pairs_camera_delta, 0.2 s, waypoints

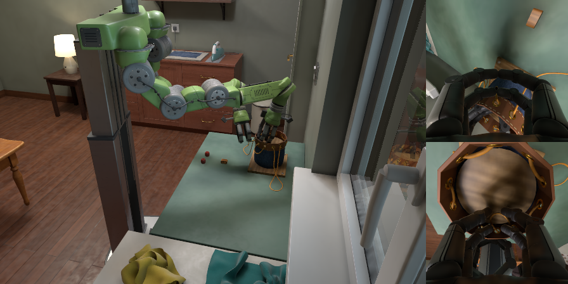R 228 -14 1455, -28 84 47, 1 49 -87, 14, tips 19 -15 147, 18 15 147, -18 15 147, -18 -15 147. L 147 6 1457, 17 98 -2, -1 2 100, 0, tips 18 8 130, 18 -5 130, -18 -8 131, -18 7 131. Base. Camera 1638, 0 -87 -49

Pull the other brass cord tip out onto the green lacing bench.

R: position x=-1 y=-4 z=-2 rotation rx=+0.0 ry=+0.0 rz=-0.1 grip=-1 thumb thumb_x=+0 thumb_y=+1 thumb_z=+0 index index_x=+0 index_y=+0 index_z=+0 middle middle_x=+0 middle_y=+13 middle_z=+3 ring ring_x=+0 ring_y=-12 ring_z=+3 | L: position x=-21 y=+0 z=+2 rotation rx=+2.0 ry=+2.7 rz=+3.0 thumb thumb_x=+0 thumb_y=+0 thumb_z=+0 index index_x=+0 index_y=+2 index_z=-2 middle middle_x=+0 middle_y=+3 middle_z=-2 ring ring_x=+0 ring_y=-3 ring_z=-2 | base forward=+0 left=+0 turn_left=+0.0
